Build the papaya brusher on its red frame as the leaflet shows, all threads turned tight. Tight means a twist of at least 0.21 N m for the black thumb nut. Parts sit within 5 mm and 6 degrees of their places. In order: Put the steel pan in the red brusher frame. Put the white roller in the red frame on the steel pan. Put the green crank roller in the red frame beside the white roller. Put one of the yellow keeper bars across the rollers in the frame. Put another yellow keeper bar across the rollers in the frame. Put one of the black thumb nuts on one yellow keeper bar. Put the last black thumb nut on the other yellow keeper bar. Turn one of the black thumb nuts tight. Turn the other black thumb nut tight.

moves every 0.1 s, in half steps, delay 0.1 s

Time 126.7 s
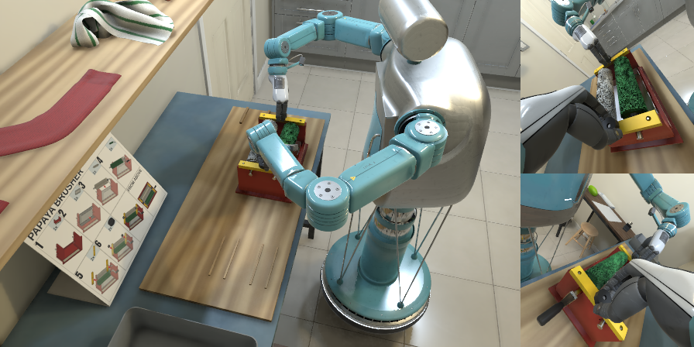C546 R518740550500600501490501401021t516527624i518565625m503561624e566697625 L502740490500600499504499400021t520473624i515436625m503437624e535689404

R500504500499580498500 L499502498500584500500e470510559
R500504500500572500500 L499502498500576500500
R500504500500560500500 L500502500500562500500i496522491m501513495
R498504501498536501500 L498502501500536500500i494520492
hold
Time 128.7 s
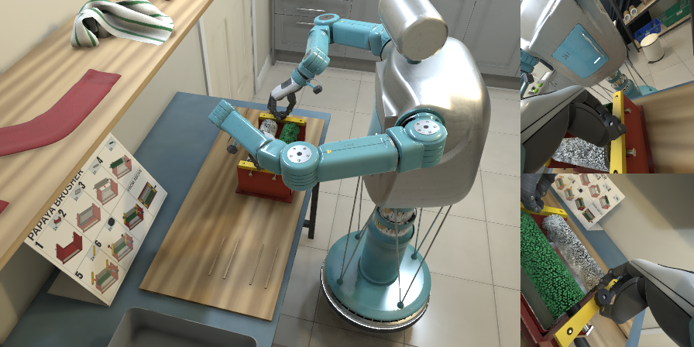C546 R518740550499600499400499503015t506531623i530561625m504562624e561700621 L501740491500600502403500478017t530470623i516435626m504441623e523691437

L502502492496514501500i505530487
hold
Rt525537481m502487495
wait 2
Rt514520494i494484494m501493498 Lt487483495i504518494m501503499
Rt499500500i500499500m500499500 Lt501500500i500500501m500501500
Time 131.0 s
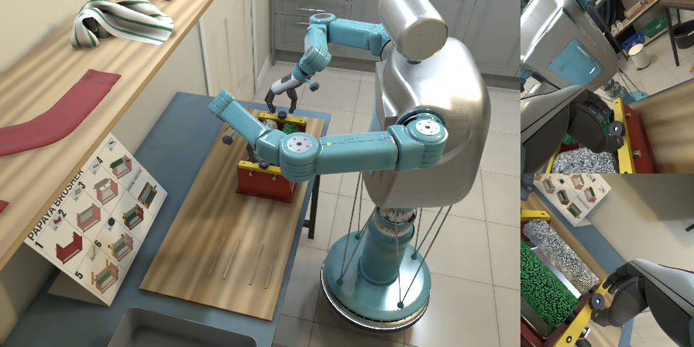C546 R518734550500600500401500515044t515517624i521576625m504576625e557697618 L502734489500600500401500489044t515483624i521423625m504424625e522686439

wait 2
R500502500500484500500 L500500500500482500500
R499502498500466500500 L500502500500462500500
R500502500499448498500 L500502500500442500500
R500502500499432498500 L498502501500426500500e515502432
R498502501500424500500 L498502501500416500500
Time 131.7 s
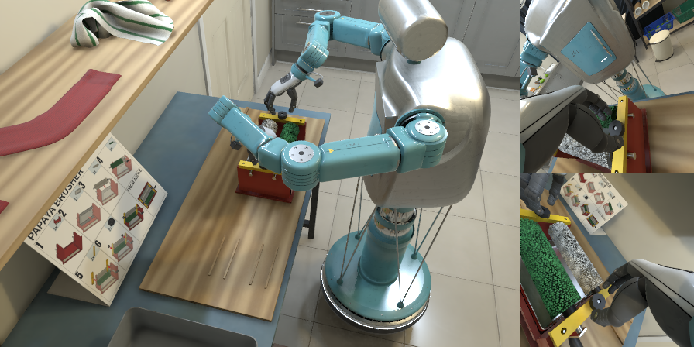C546 R518735550501600500401501486044t515517624i521576625m504576625e562696622 L501735490499600499409499458044t515483624i521423625m504424625e523688433

R500502500498420501500 L500502500502412499500
R499502498498418501500 L500504500502416499500e530500422
R497502499498418501500 L500504500502424499500
R498502501500424500500 L498508501502442499500
R498504501500432500500 L498514501503464501500
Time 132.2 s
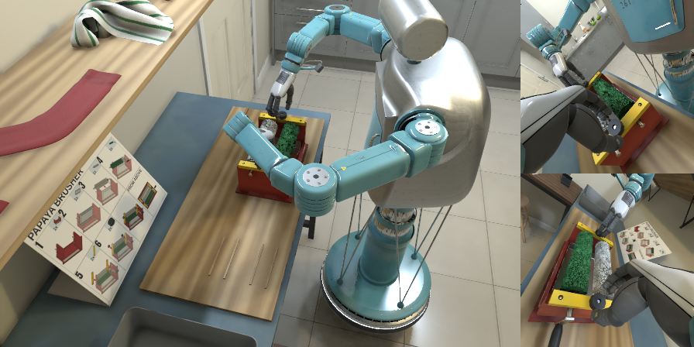C546 R518735550501600500436500423044t515517624i521576625m504576625e571694629 L501736490500600499462499408044t515483624i521423625m504424625e530687413

R499510498500450500500 L500520500500482500500
R499516498500470500500 L502522499
R502520499500486500500 L500514500
R503520501
R501514502 L501500502
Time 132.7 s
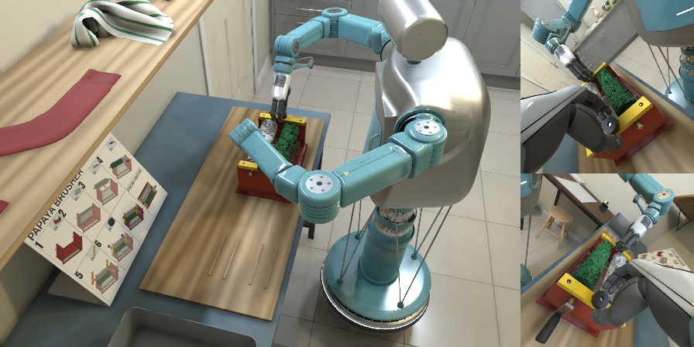C546 R518739549501600500464500407044t515517624i521576625m504576625e569696628 L501740490500600500473500404044t515483624i521423625m504424625e532689409

hold
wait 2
Rt500505500i500495500m500495500 Lt500495500i500504500m500505500
hold
Rt500505500i500495500m500495500 Lt500495500i500504500m500505500
Rt500504500i500495500m500495500 Lt500496500i500504500m500505500
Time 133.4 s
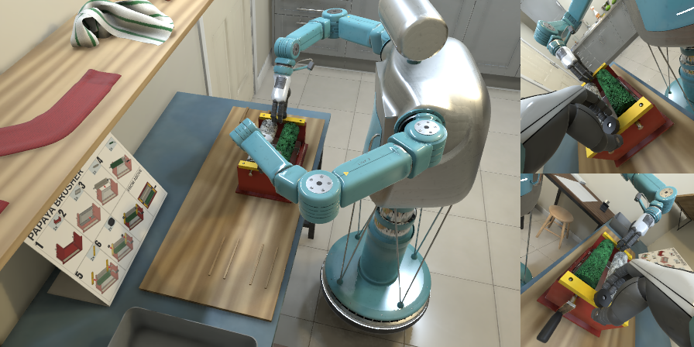C546 R518740550501600500464500407038t515520625i521573625m504573625e569697628 L501740490500600500473500404038t515480624i521426625m504428625e532689409

Rt500504500i500495500m500495500 Lt500496500m500505500
Rt500504500i500495500m500495500 Lt500496500i500503500m500505500
Rt499500500i500495500m500495500 Lt500501500i500503501m500505500
Rt500499500i500497500m500495500 Lt500501500i500503501m500505500
Ri499500500m500495500 Li500504500m500501500
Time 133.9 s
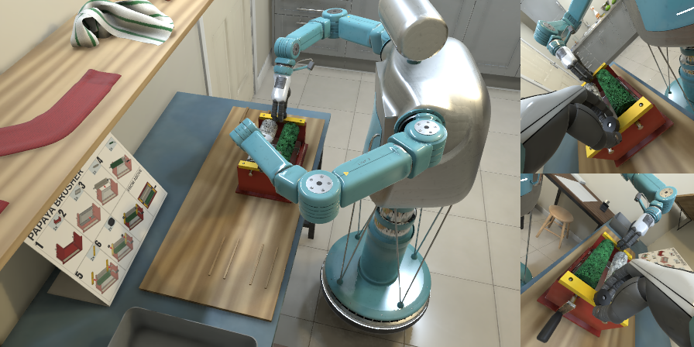C546 R518740550501600500464500407028t515523625i521566626m504566625e569697628 L501740490500600500473500404029t515476625i521431625m504434625e532689409

Ri500501500m500495500 Li500506500m500499500
Rt500503500i500498500m500499500 Li500506500
Rt501516496i500489497m500496498 Lt500492499i500504499m500503499
Rt502525493i499484495m500493496 Lt502478494i499513495m500509497
Rt502526492i499482494m501492496 Lt503465487i499522491m500513495
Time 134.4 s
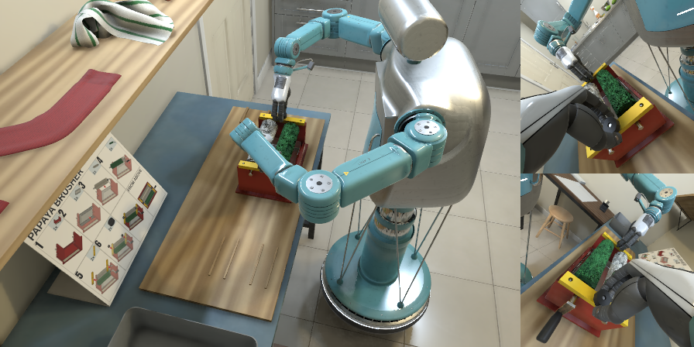C546 R518740550501600500464500407025t515524625i521565626m504562626e569697628 L501740490500600500473500404027t515477625i521435626m504435625e532689409

Rt503529490i499480493m501491496 Lt504465486i499523490
Rt504532488i499478492m501489495 Lt503473491i499518493m501509496
Rt504531489i499479492m500490495 Lt503475492
Rt504526491i498482493m500491496 Li498517494
R500500500500504500500 L499500498500504500500t504474491i499517494
R500500500500510500500t505528490i498481493 L499500498500512500500
R500500500501526502500t505532488i499479492m500489495e507490507 L500500500500526500500t504471489i499520492m500510496
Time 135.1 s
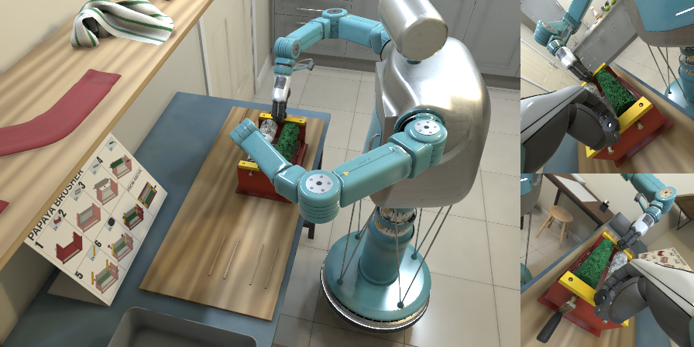C546 R518740550501600500463500407022t514526624i521564625m504562625e570697628 L501740490500600500472500404023t515474624i521435625m504437625e531689410

R500500500503546501500t507535486i499477491m500488495 L502500499500544500500t503467487i499522491m500511495e484500533
R498500501500556500500t508537485i498476490m501486494 L502500499500554500500t501474491i499518493m501508497
R497500502500556500500t512537484m501484492 L502500499500556500500t500472489i500521492m501509496
R498500504500544500500i496479491m500482492 L502500499500544500500t500468488i499524491m501510496
R498500504502524499500t517537485m499481491 Lt499465485i499526489m501511495
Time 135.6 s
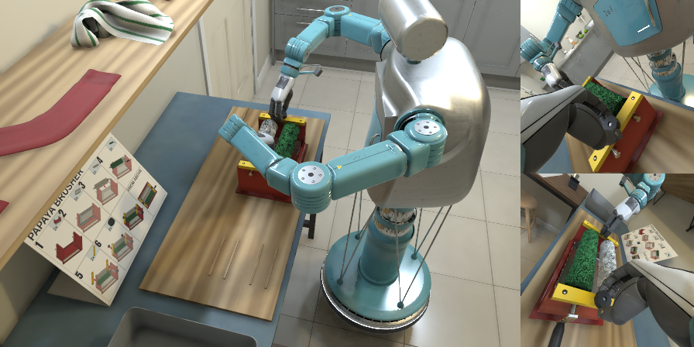C546 R518740549500600499432500427022t506526623i525561625m506566626e572696629 L501740490500600500438500421022t519473624i521434625m504438625e527690418

Rt519538484
Rt520538484m499479491
Lt498466485i505526489
Rt521538484
Lt497466485
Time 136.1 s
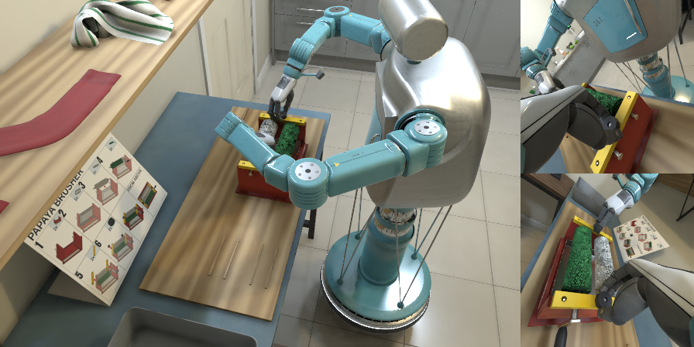C546 R518740549500600499426499433023t507525624i523561625m506567627e572696629 L501740490500600500431500427021t519473624i516435625m503438625e527690421

R496500505502518499500 L502500496500512500500
R496502508502542499500t519539483 L502500496500532500500
R496502508502556499500 L502500496497544499500t496466485i499526489
R494502509503556498500t520540482i497481491m498477489 L502500496497542499500e488492539
R492502510503542498500m497479490 L502500496497530499500
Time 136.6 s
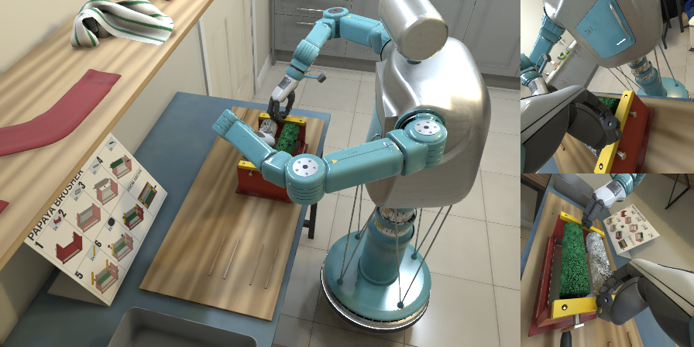C546 R518740549500600498414499450025t509525624i523560625m507569627e570697628 L501740490500600501419500441021t519473624i519434625m504438625e525691426

R493502514504526499500t507538484i498481491m498480492 L501500497500516500500t494466485i504527489
hold
Lt492466485i505528488
hold
Lt491466485
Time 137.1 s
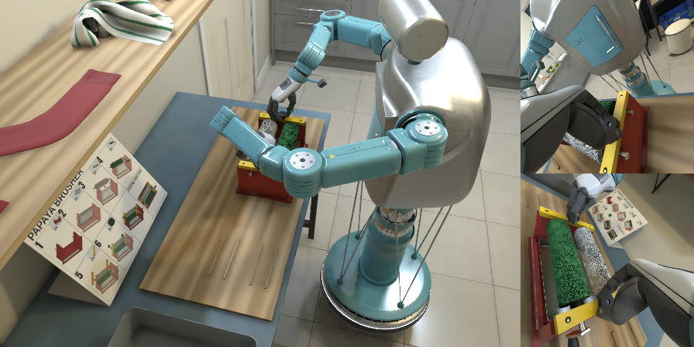C546 R519740548500600498407499464024t508526624i520559624m507570627e568698626 L501740490500600501412500452021t520472624i516434625m503439624e524690429

L502500496497502499500t490466485i502527489
hold
Lt501465485i500526490
Rt505520495i500490496m498490497 Lt501481494i497514496m500503499
R492502517504506499500t499500500i500499500m499500500 L506500484t509503501i496501499m499495502
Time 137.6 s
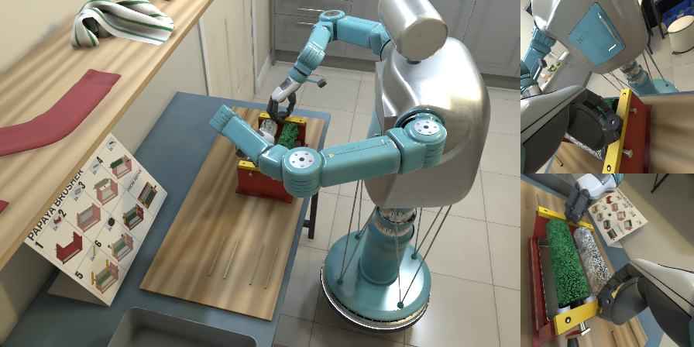C546 R519740548500600498406499465024t509526624i520559624m508570627e567698626 L501740492499600502413501451015t510470623i526434626m505445622e524690430

Rt500499500i500501500m500501500 Lt509504501i498498500m500494502
R492500517t500499500i500501500m500502500 Lt509504501i499497500m500495501
Rt499499499i499501499m500501499 L503500493t507502500i499497500m500497500
Rt499499499i499502499m499501499 Lt503502500i499497500m500498500
R498488508t501494499i500510500m499505498 L501488497t500507500i500493500m501490500
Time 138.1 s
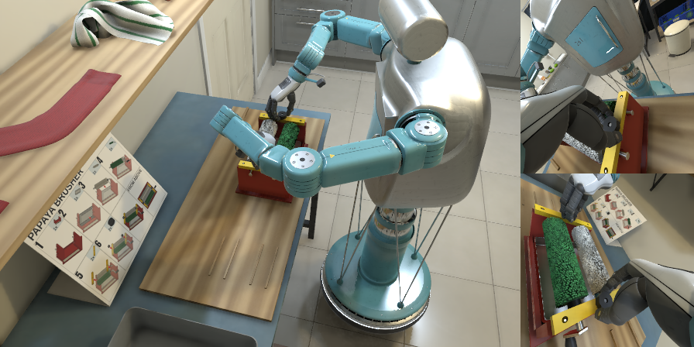C546 R518740549500600499406500466031t510522624i520563625m509574628e568698626 L501740490500600501412500453027t518476624i521431626m504436624e524690429

R498462508t504489500i501518501m498509498 L499466498t498511500i500488499m501484500
R498438518502500503500t505489500i501520500m495510497 L501442490502490503500t497511500i500489500m501480500
R498424540504500509500t504494500i501511500m496505499 L502428474507476510500i500494500m500490501
R498424562506500516500t502499500i501503500m498500500 L501428456511460517500i500498500e533464403
R499434578505500518500t501501501e572462543 L503438443515450522500t499501500m500502500e552468383
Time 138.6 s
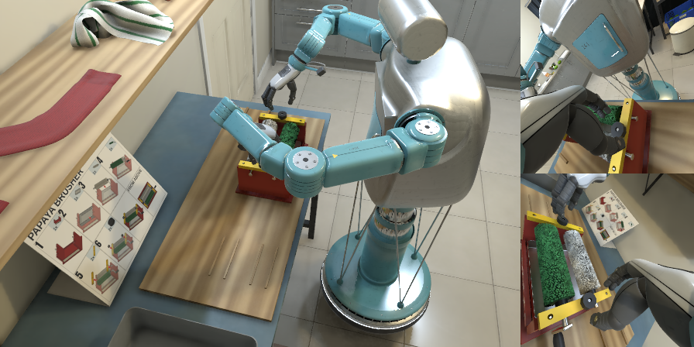C546 R517728554497600500406497467058t514511624i520583625m505585625e570693629 L501729487497600502416498446055t516487624i521418626m504416625e526685423

R499450573504502517500m500498501 L503448440516446523500
R497466553503502512500i500499500 L504454442516448523500m500501500
R498482530503500508500 L501466451512456518500
R498494511502500503500 L499476467511470512500
R499500503 L500488483506484506500
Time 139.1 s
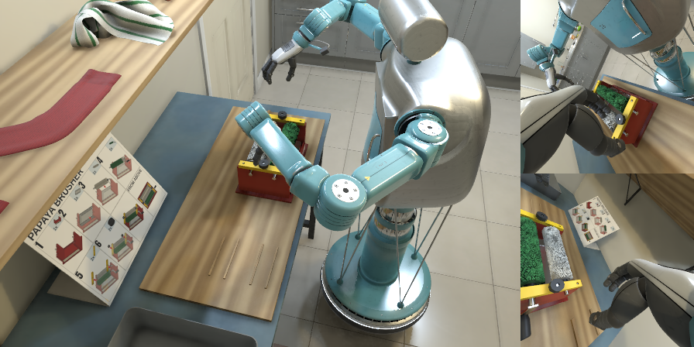C546 R516716569484599504407486467055t515512625i521582625m504582626e585686637 L501715473474596508450494414056t515489624i521418625m504418625e541680396

L500496493501494502500
hold
hold
L500500500
hold
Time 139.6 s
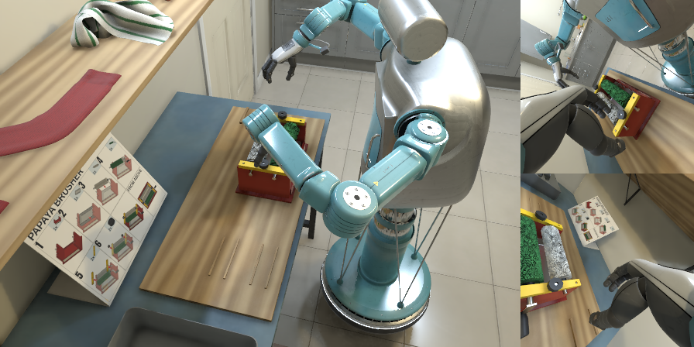C546 R516716570484599505406486468055t515512625i521582625m504582626e585686637 L501714470471595508457494410056t515489624i521418625m504418625e545680392

hold
hold
hold
hold
hold
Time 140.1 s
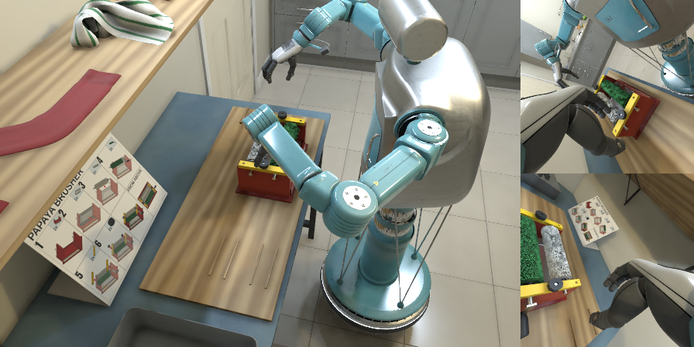C546 R516716570484599505406486468055t515512625i521582625m504582626e585686637 L501714470471595508457494410056t515489624i521418625m504418625e545680392

done
